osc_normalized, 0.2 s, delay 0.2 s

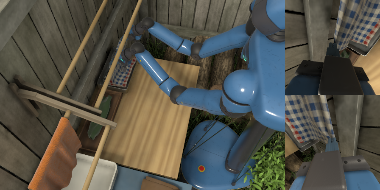R 790 -183 213, 71 10 -70, 69 10 72, 2. L 763 11 218, 71 10 -70, -69 -10 -72, 2. Base. Camera 152 812 1423, 25 -47 -85, -91 -41 -5

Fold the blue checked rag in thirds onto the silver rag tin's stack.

[0.062, 0.001, -0.068, 0.000, -0.017, 0.001, 1.00, 0.059, 0.001, -0.068, 0.004, -0.016, 0.001, 1.00, 0.000, 0.000, 0.000]
